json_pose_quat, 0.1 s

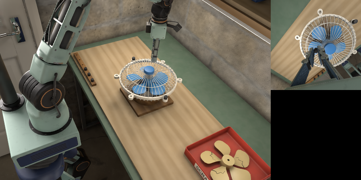R 541 136 231, 0 1 -100, -50 -86 0, 14. Base. Camera 6 -619 913, 36 61 -70, 88 -47 5
{"arm": {"position": [0.541, 0.136, 0.231], "rotation": [0.002, -0.965, 0.261, 0.002], "gripper": 0.014}, "base": [0.000, 0.000, 0.000]}

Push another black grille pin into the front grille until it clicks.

{"arm": {"position": [0.574, 0.094, 0.230], "rotation": [0.002, -0.965, 0.261, -0.001], "gripper": 0.000}}
